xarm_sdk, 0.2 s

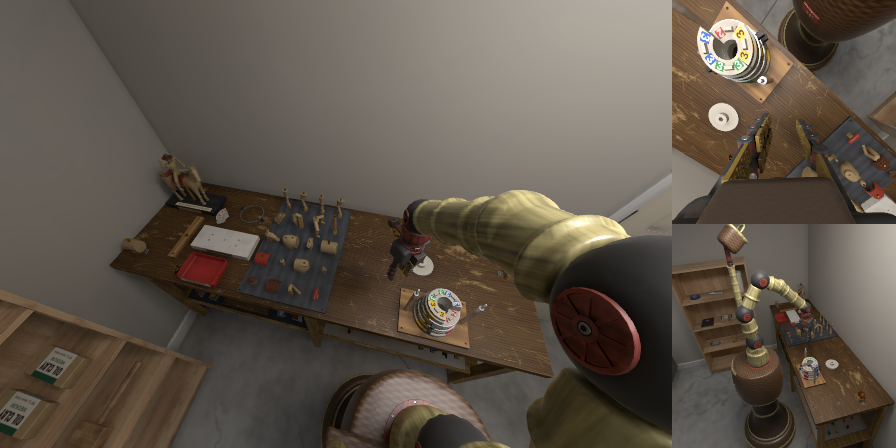R 437 114 1066, 0 0 -100, -70 71 0, 41. Base. Head 16 52. Camera 47 212 1766, 59 16 -79, 27 -96 0
arm.set_servo_cartesian([436.9, 114.1, 1065.6, -179.8, 0.1, -135.4])
arm.set_gripper_position(262)
base.move(0.0, 0.0, 0.0)
head.move(15.6, 52.1)

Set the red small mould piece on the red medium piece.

arm.set_servo_cartesian([437.2, 113.9, 1065.5, -179.8, 0.1, -135.4])
base.move(-1.6, 53.8, 0.0)
